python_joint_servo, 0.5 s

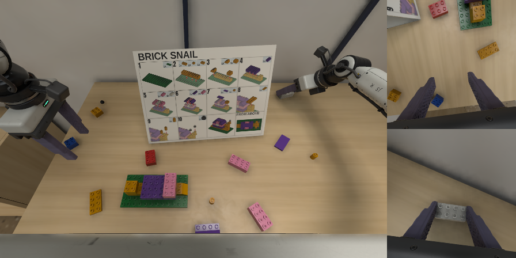R joints 63 44 -65 48 -96 48 -20, 703 -406 24, 55 17 -82, 29 -96 0, 62. L joints 111 70 -115 120 -86 83 -42, 380 320 128, 0 0 -100, -100 0 0, 71. Torso joints 323. Base. Head 0 54. Camera 143 0 522, 58 0 -81, 0 -100 0
right.servo_j([1.102, 0.760, -1.142, 0.843, -1.674, 0.834, -0.355])
right.gripper.move(0.062)
left.servo_j([1.942, 1.230, -1.999, 2.099, -1.506, 1.446, -0.734])
left.gripper.move(0.071)
torso.move(0.323)
base.move(0.000, 0.000, 0.000)
head.move(0.000, 0.949)

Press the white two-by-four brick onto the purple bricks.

right.servo_j([1.057, 1.044, -1.142, 1.327, -1.685, 0.892, -0.215])
right.gripper.move(0.052)
